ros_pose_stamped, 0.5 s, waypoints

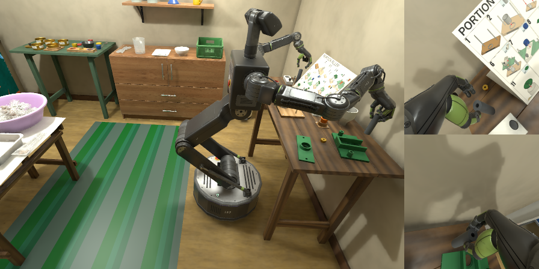R 636 -220 949, 1 1 -100, 75 -66 0, 19, tips 15 29 124, 24 64 125, 7 62 125, -10 42 56, -22 42 51. L 526 531 938, 0 0 -100, -96 27 0, 40, tips 15 -20 124, 24 -74 125, 7 -74 125, -10 -40 66, -21 -39 59. Base. Camera -180 -1146 1476, -2 80 -60, 100 5 3
right_pose: {position: {x: 0.6364, y: -0.2198, z: 0.9486}, orientation: {x: -0.911, y: -0.412, z: -0.004, w: 0.001}}
right_gripper: {position: 0.0192}
right_thumb: {thumb_x: 0.0153, thumb_y: 0.0285, thumb_z: 0.1242}
right_index: {index_x: 0.0237, index_y: 0.0637, index_z: 0.1255}
right_middle: {middle_x: 0.0067, middle_y: 0.0618, middle_z: 0.1251}
right_ring: {ring_x: -0.0101, ring_y: 0.0422, ring_z: 0.0559}
right_little: {little_x: -0.0221, little_y: 0.0419, little_z: 0.0506}
left_pose: {position: {x: 0.5259, y: 0.5312, z: 0.9378}, orientation: {x: 0.605, y: -0.796, z: 0.001, w: 0.002}}
left_gripper: {position: 0.0395}
left_thumb: {thumb_x: 0.0153, thumb_y: -0.0197, thumb_z: 0.1242}
left_index: {index_x: 0.0236, index_y: -0.0743, index_z: 0.1254}
left_middle: {middle_x: 0.0066, middle_y: -0.0742, middle_z: 0.1252}
left_ring: {ring_x: -0.0097, ring_y: -0.0400, ring_z: 0.0656}
left_little: {little_x: -0.0212, little_y: -0.0392, little_z: 0.0593}
base: {forward: 0.0000, left: 0.0000, turn_left: 0.000}

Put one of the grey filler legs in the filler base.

right_pose: {position: {x: 0.5537, y: -0.1515, z: 1.0024}, orientation: {x: -0.880, y: -0.475, z: -0.001, w: 0.002}}
right_gripper: {position: 0.0047}
right_thumb: {thumb_x: 0.0163, thumb_y: 0.0436, thumb_z: 0.1201}
right_index: {index_x: 0.0225, index_y: 0.0557, index_z: 0.1233}
right_middle: {middle_x: 0.0063, middle_y: 0.0544, middle_z: 0.1222}
right_ring: {ring_x: -0.0104, ring_y: 0.0420, ring_z: 0.0562}
right_little: {little_x: -0.0215, little_y: 0.0415, little_z: 0.0509}
left_pose: {position: {x: 0.5264, y: 0.5308, z: 0.9375}, orientation: {x: 0.605, y: -0.796, z: 0.001, w: 0.002}}
left_thumb: {thumb_x: 0.0153, thumb_y: -0.0201, thumb_z: 0.1243}
left_index: {index_x: 0.0237, index_y: -0.0735, index_z: 0.1255}
left_middle: {middle_x: 0.0065, middle_y: -0.0736, middle_z: 0.1255}
left_ring: {ring_x: -0.0097, ring_y: -0.0401, ring_z: 0.0649}
left_little: {little_x: -0.0208, little_y: -0.0385, little_z: 0.0594}
base: {forward: -0.0002, left: 0.0000, turn_left: 0.000}
